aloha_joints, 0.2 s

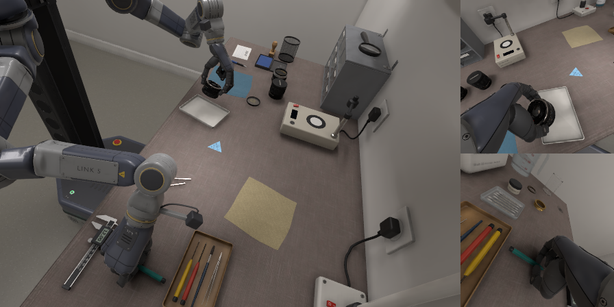R joints 53 78 -84 67 42 -104 107, 528 -484 -4, 0 0 -100, -14 -99 0, 0, tips 18 36 106, 19 55 107, 7 44 65, -10 42 58, -21 41 53. L joints 38 63 -55 105 60 -99 56, 475 107 87, -23 -35 -91, -97 1 24, 55, tips 15 -14 125, 24 -84 126, 7 -85 125, -10 -43 55, -22 -42 51. Torso joints 435. Camera 685 -605 596, -8 65 -75, 94 30 16
[0.667, 1.092, -0.954, 1.839, 1.039, -1.734, 0.974, 0.57, 0.015, -0.014, 0.125, 0.024, -0.084, 0.126, 0.007, -0.085, 0.125, -0.010, -0.043, 0.055, -0.022, -0.042, 0.051, 0.929, 1.370, -1.463, 1.175, 0.726, -1.809, 1.865, 0.00, 0.018, 0.036, 0.106, 0.019, 0.055, 0.107, 0.007, 0.044, 0.065, -0.010, 0.042, 0.058, -0.021, 0.041, 0.053, 0.435]

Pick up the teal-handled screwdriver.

[0.667, 1.093, -0.953, 1.838, 1.040, -1.735, 0.974, 0.42, 0.019, -0.055, 0.112, 0.022, -0.062, 0.121, 0.006, -0.062, 0.120, -0.010, -0.044, 0.055, -0.021, -0.042, 0.051, 0.843, 1.355, -1.426, 1.106, 0.731, -1.911, 2.004, 0.00, 0.019, 0.039, 0.104, 0.020, 0.052, 0.106, 0.007, 0.044, 0.065, -0.010, 0.042, 0.058, -0.021, 0.041, 0.053, 0.435]
